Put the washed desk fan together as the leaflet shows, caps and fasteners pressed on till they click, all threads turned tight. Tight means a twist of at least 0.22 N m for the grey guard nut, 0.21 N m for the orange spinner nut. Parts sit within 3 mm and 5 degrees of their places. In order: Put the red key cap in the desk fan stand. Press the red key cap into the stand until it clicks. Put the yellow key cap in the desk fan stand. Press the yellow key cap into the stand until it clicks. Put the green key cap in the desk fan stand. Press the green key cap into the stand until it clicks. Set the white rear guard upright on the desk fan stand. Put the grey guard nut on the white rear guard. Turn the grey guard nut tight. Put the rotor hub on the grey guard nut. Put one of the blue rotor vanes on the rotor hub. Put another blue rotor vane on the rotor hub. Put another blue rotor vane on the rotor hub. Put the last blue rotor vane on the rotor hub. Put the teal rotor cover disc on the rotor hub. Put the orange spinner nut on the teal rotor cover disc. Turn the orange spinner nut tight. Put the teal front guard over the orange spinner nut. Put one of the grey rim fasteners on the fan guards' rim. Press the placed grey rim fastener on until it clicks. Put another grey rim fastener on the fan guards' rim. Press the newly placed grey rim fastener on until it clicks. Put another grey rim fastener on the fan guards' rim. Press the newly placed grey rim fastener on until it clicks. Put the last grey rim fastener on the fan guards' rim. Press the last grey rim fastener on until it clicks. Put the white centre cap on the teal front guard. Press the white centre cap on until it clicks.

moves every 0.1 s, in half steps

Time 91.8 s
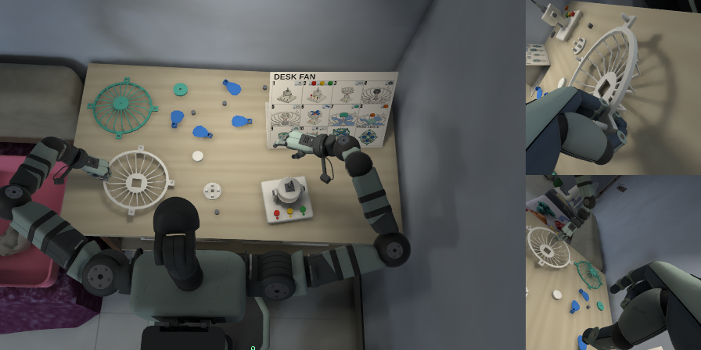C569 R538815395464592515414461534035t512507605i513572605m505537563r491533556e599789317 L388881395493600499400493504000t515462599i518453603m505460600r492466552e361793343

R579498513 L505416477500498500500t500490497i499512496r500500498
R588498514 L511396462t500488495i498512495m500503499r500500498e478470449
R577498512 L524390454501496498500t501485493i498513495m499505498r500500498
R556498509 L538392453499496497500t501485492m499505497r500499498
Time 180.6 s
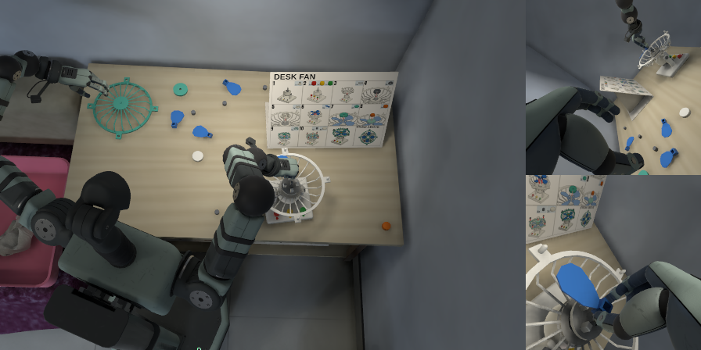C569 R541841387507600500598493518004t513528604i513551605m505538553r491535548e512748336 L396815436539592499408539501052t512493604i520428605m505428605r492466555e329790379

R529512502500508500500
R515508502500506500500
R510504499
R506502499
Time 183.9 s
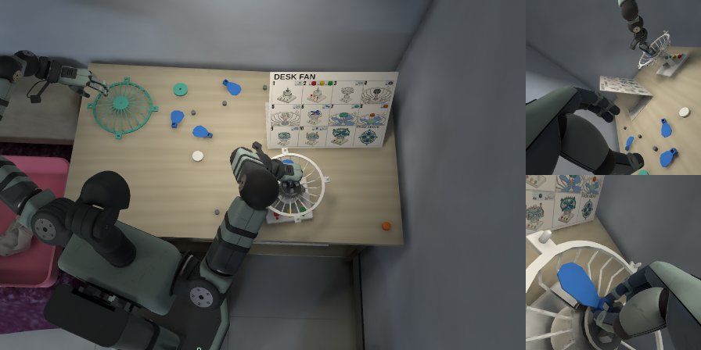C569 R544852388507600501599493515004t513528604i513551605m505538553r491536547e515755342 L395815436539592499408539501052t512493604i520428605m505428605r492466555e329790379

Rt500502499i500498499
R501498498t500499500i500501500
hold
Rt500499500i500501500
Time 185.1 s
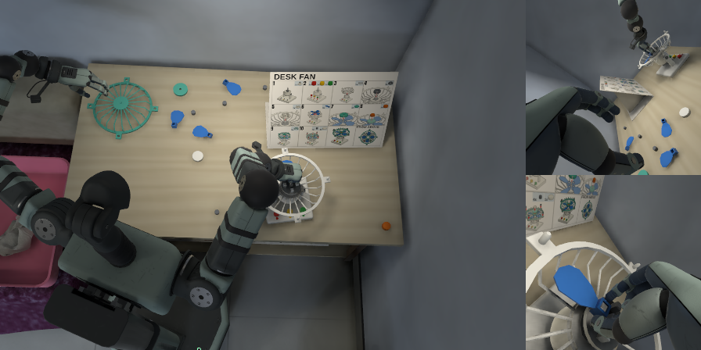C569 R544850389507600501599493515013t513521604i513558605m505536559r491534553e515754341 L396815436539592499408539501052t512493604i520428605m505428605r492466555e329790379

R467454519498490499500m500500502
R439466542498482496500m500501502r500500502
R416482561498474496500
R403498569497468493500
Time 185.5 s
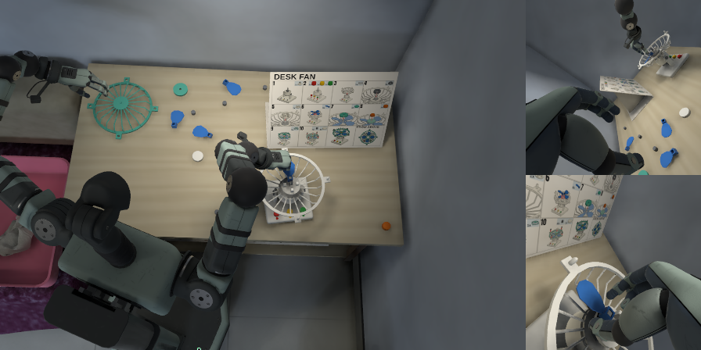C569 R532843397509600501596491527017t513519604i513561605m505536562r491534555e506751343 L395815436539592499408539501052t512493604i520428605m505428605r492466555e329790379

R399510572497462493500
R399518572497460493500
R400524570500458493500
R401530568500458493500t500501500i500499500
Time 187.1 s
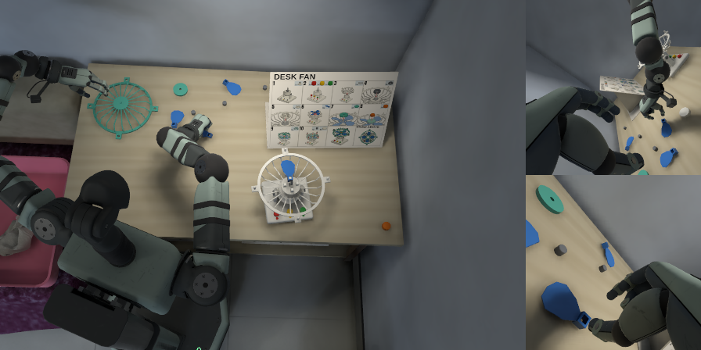C569 R471875441522596515538477590018t513518604i512561605m505537562r491534556e485796369 L396815436539592499408539501052t512493604i520428605m505428605r492466555e329790378

hold
R502500497
R504498498500500500500
hold
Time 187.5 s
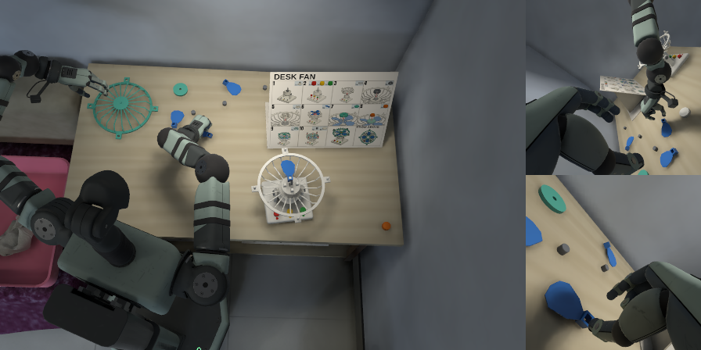C569 R471876441522596515537477590018t513518604i512561605m505537562r491534556e486796369 L395815436539592499408539501052t512493604i520428605m505428605r492466555e329790378

R504502498
R511518497
R520536498
R522542499
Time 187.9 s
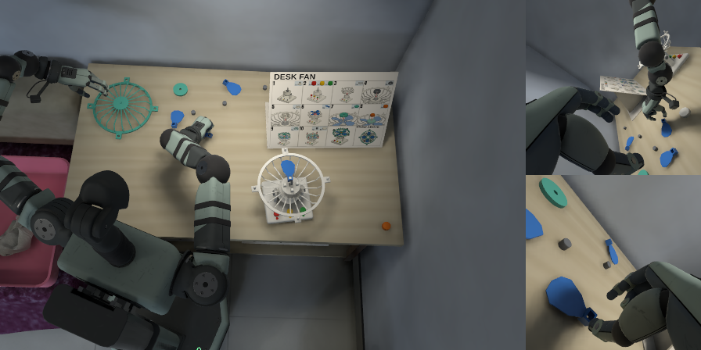C569 R473880441522596515537477590018t513518604i512561605m505537562r491534556e486799369 L395815436539592499408539501052t512493604i520428605m505428605r492466555e329790379

R516538501t500501500i500499500
R509528501t500504500i500495500
R504520500500498500500e503524502
Rt500504500i500495500
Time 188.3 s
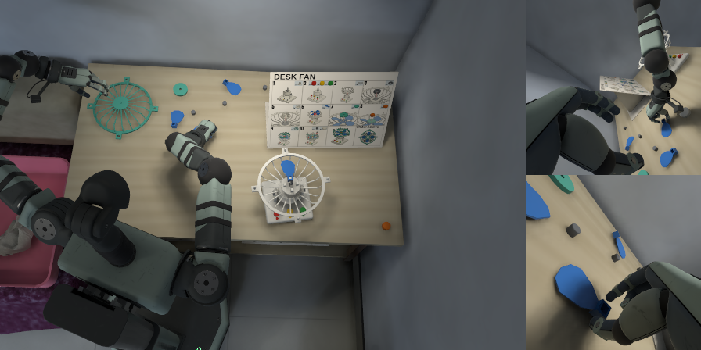C569 R476887442522596515537478590014t513521604i512557605m505537562r491534556e487804369 L395815436539592499408539501052t512493604i520428605m505428605r492466555e329790378

R504502498500500500500t500503500i501495500
Rt500503500i501495500
Rt500503500i501495500
Rt500503500i500495500
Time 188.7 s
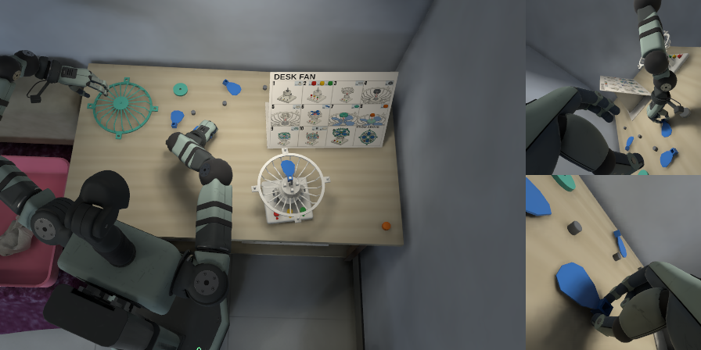C569 R476888442522596515537478590008t513524604i513552605m505537562r491534556e488804369 L395815436539592499408539501052t512493604i520428605m505428605r492466555e329790378

Rt500503500i500495500
Rt500501500i500497499
Rt500506498i501493497m500500499r500500498
Rt501510497i502490496m500500497
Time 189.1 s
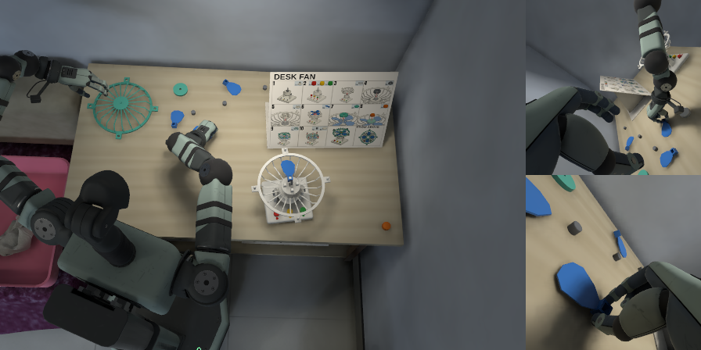C569 R476887442522596515537478590006t513524604i513550605m505537562r491534555e488804369 L395815436539592499408539501052t512493604i520428605m505428605r492466555e329790378

Rr500500497
R499494497t501511497m500500497
R500472496m500500497r500500498
R507446493500498500500r500500498
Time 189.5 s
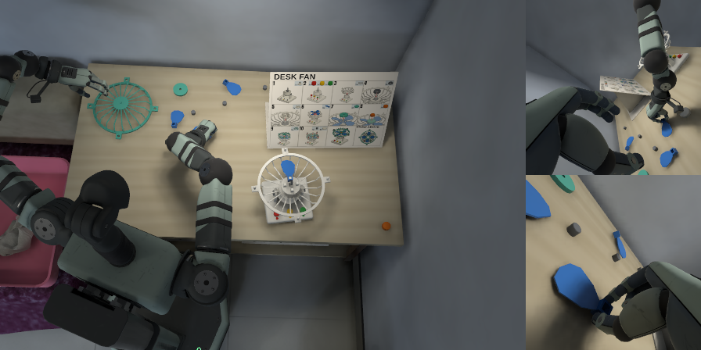C569 R476886442522596515537478590005t513525604i514549605m506537558r491534552e488803369 L395815436539592499408539501052t512493604i520428605m505428605r492466555e329790378

R528424477499494502500
R547414458497488505500m500500497r500500498
R563412443496484507500
R573416432496482507500r500501498e617416443
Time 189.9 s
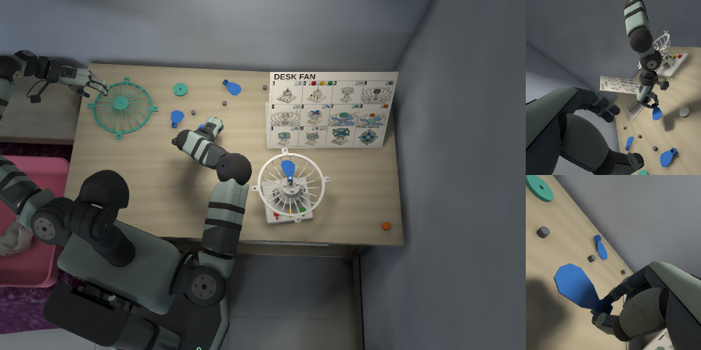C569 R484869435518597515530480593005t513525604i514549605m506537555r491534550e503785365 L395815436539592499408539501052t512493604i520428605m505428605r492466555e329790378

R578422426494480506500m500500498r500501498e623428426
R581426423493478507500
R583430422493476507500
R584434420491476506500m500501499r500501499
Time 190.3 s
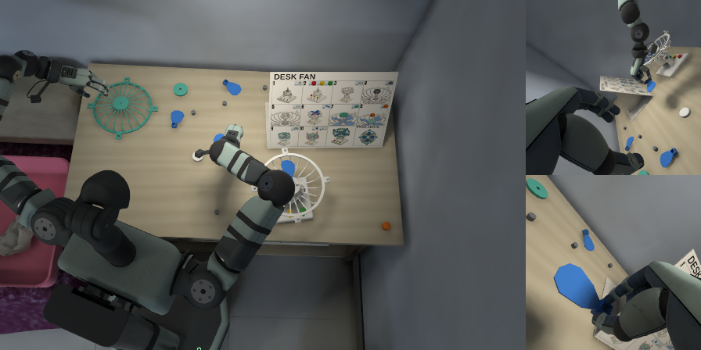C569 R500853419511598513516485598005t513525604i514549605m506537553r491535548e529771346 L396815436539592499408539501052t512493604i520428605m505428605r492466555e329790378

R586438421491476506500
R587442420491476506500e590504363
R591450417491476506500
R591456417491476506500
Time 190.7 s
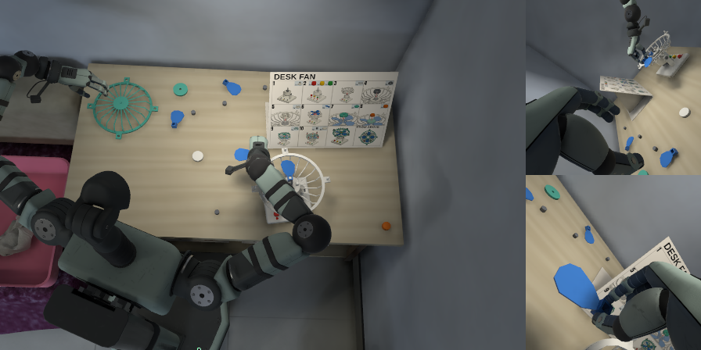C569 R519841403505599509499491600006t513525604i514549605m506538552r491536547e548771317 L396815436539592499408539501052t512493604i520428605m505428605r492466555e329790379

R589466416492478505500
R587480420493482503500
R570502435493486503500
R549520455494490501500
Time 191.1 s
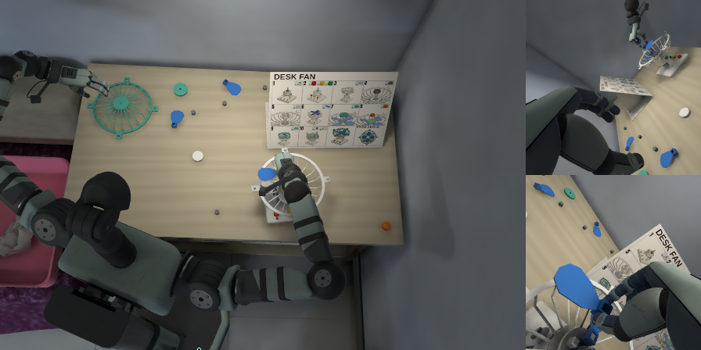C569 R536837386501600505485495599006t513525604i514549605m506538552r491536547e556779294 L396815436539592499408539501052t512493604i520428605m505428605r492466555e329790379

R527526475
R512524488497498501500
R503518495
R500510496
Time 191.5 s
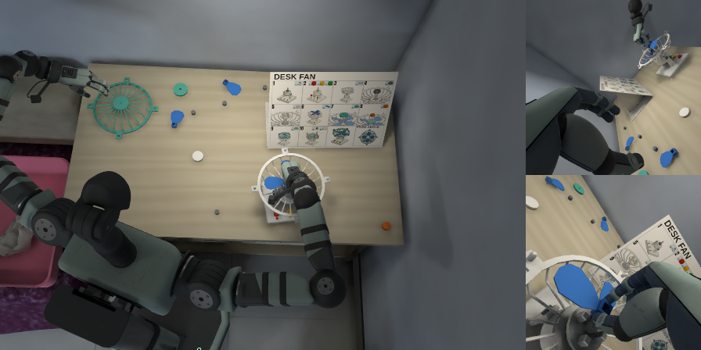C569 R540843383500600503483497598006t513525604i514549605m506538552r491536547e557783291 L396815436539592499408539501052t512493604i520428605m505428605r492466555e329790379

hold
R499500497
hold
hold
hold
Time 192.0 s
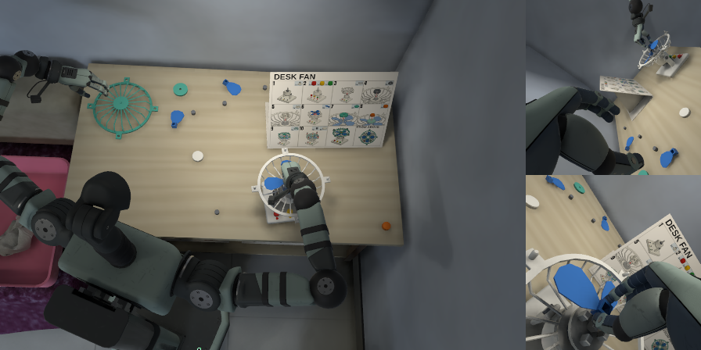C569 R540843383500600503483497598006t513525604i514549605m506538552r491536547e557783291 L396815436539592499408539501052t512493604i520428605m505428605r492466555e329790379

R502506501494506501500
R503514502490510505500
R503518502491508504500
R502514501
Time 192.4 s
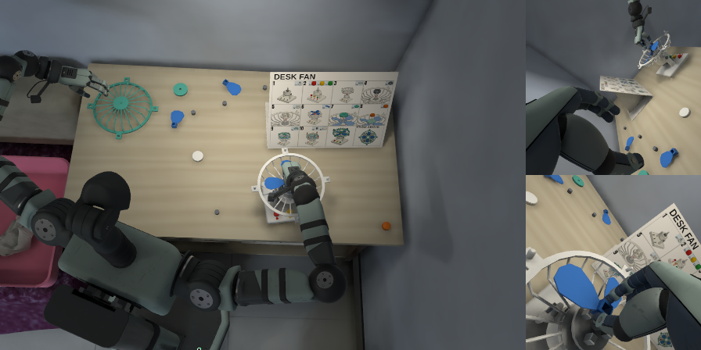C569 R540846384498600498488502599006t513525604i514549605m506538552r491536547e556782294 L396815436539592499408539501052t512493604i520428605m505428605r492466555e329790379

R499512497500502500500
R499510494
R500512496
R501514498
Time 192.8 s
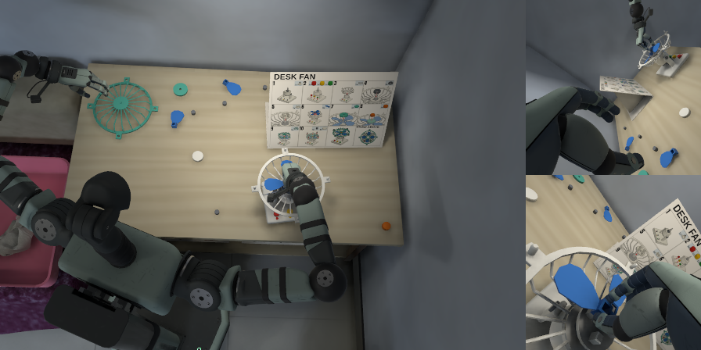C569 R540848383498600498488502599006t513525604i514549605m506538552r491536547e557782295 L396815436539592499408539501052t512493604i520428605m505428605r492466555e329790379

R499520497504500500500
R499522494509500501500
R500514496507500500500
R500504496
